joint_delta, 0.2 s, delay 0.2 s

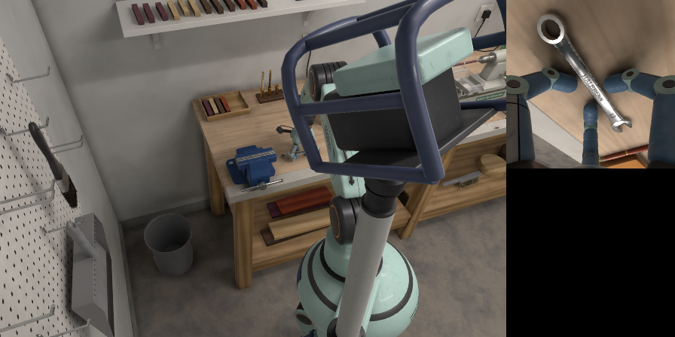R joints 57 56 85 7 36 43, 296 -487 820, 0 0 -100, -27 -96 0, 34, tips 0 -25 132, 21 13 132, -22 12 132. Torso joints 314. Camera -23 635 1935, 29 -63 -72, -90 -44 1

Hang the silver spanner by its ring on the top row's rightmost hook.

R500503499500499500489t500505500i495497500m506497500
